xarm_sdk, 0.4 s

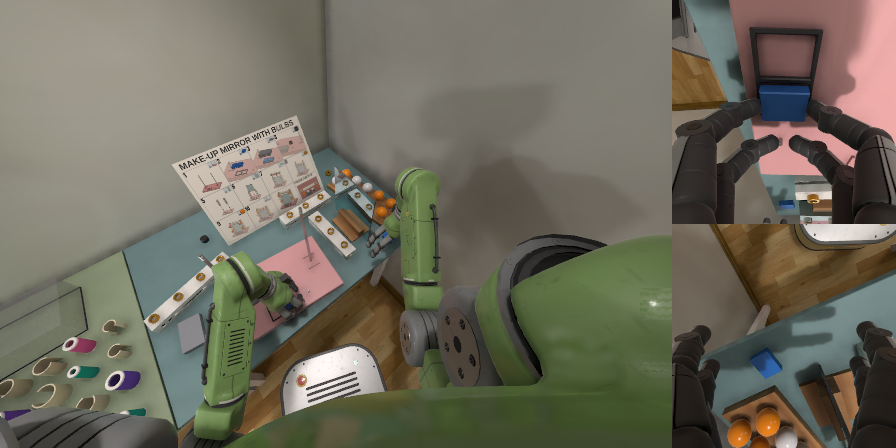R 393 -290 858, 0 0 -100, 0 100 0, 126, tips 18 -74 147, 18 74 147, -18 74 147, -18 -74 147. L 323 47 832, 8 -27 -96, 96 30 0, 37, tips 18 26 147, 18 -27 147, -18 -12 144, -18 13 144. Base. Camera 101 -20 1471, 55 -16 -82, -27 -96 0
right.set_servo_cartesian([392.7, -289.7, 857.7, 179.9, -0.1, 180.0])
right.set_gripper_position(850)
right.move_thumb(18.4, -73.8, 146.7)
right.move_index(18.4, 73.6, 146.7)
right.move_middle(-18.4, 73.6, 146.7)
right.move_ring(-18.4, -73.6, 146.7)
left.set_servo_cartesian([323.1, 46.6, 832.3, 180.0, 16.1, 107.2])
left.set_gripper_position(250)
left.move_thumb(18.4, 26.1, 147.0)
left.move_index(18.4, -27.0, 147.2)
left.move_middle(-18.4, -11.9, 143.7)
left.move_ring(-18.4, 12.8, 143.9)
base.move(0.0, 0.0, 0.0)

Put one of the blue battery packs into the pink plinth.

right.set_servo_cartesian([392.8, -289.7, 857.7, 180.0, -0.2, 180.0])
left.set_servo_cartesian([322.8, 46.6, 832.9, 180.0, 16.1, 107.2])
left.set_gripper_position(291)
left.move_thumb(18.4, 28.8, 147.0)
left.move_index(18.4, -29.5, 147.3)
left.move_middle(-18.4, -20.3, 145.7)
left.move_ring(-18.4, 21.2, 145.9)
base.move(0.1, 0.0, 0.0)
